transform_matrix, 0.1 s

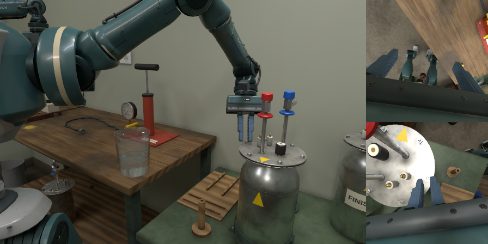R 82 -664 984, -43 9 -90, 20 98 1, 14. L 484 27 1175, 0 0 -100, 0 -100 0, 110. Base. Camera -553 -409 1231, 95 -11 -29, -11 -99 0
right matrix: -0.880 0.200 -0.431 0.082 0.176 0.980 0.095 -0.664 0.441 0.007 -0.898 0.984; gripper: 0.014
left matrix: 1.000 0.000 0.000 0.484 0.000 -1.000 0.000 0.027 0.000 0.000 -1.000 1.175; gripper: 0.110
base: 0.000 0.000 0.000

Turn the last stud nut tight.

right matrix: -0.880 0.200 -0.431 0.081 0.177 0.980 0.094 -0.657 0.441 0.006 -0.898 0.982
